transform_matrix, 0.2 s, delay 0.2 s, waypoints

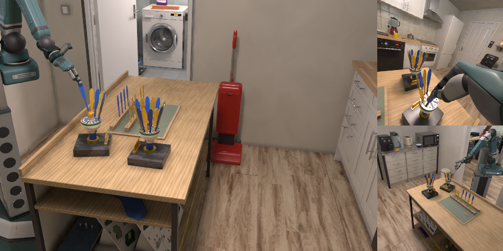R 198 -465 310, 39 -29 -87, -21 -95 22, 0, tips 16 38 124, 17 51 125, 6 45 63. Base. Camera -400 -1989 882, 57 69 -45, 78 -62 3
matrix: 0.894 -0.214 0.394 0.198 -0.100 -0.951 -0.292 -0.465 0.437 0.221 -0.872 0.310; gripper: 0.000; thumb: 0.016 0.038 0.124; index: 0.017 0.051 0.125; middle: 0.006 0.045 0.063
base: 0.000 0.000 0.000

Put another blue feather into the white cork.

matrix: 0.888 -0.243 0.390 0.190 -0.118 -0.940 -0.319 -0.480 0.444 0.238 -0.864 0.298; gripper: 0.001; thumb: 0.017 0.047 0.121; index: 0.017 0.048 0.123
base: 0.001 0.000 -0.001
